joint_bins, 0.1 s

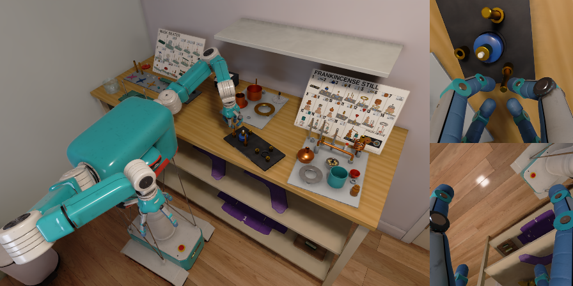R joints 120 75 -87 122 -58 87 159, 354 -222 1030, 0 0 -100, 0 100 0, 126, tips 0 -73 123, 72 0 123, 0 72 123, -72 0 123. L joints 89 98 -69 132 -77 92 -25, 345 374 962, 7 13 -99, 20 -97 -11, 23, tips 0 18 123, 19 0 123, 0 -18 123, -18 0 123. Torso joints 342. Base. Camera 795 -503 1798, -39 60 -70, 87 48 -8

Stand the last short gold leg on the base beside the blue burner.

128 128 128 128 128 128 128 255 128 128 128 128 128 128 128 128 128 128 128 128 129 133 130 125 131 130 134 48 128 128 128 128 128 128 128 128 128 128 128 128 128 128 128 128
